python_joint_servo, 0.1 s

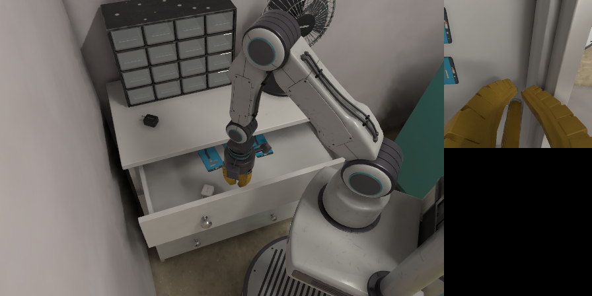R joints 5 45 132 3 -70, 370 -25 112, 0 0 -100, -91 42 0, 9. Torso joints 505. Camera 168 519 959, 28 -58 -76, -90 -43 1
arm.servo_j([0.081, 0.780, 2.312, 0.048, -1.214])
arm.gripper.move(0.009)
torso.move(0.505)

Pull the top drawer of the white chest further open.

arm.servo_j([-0.001, 0.768, 2.414, -0.037, -1.133])
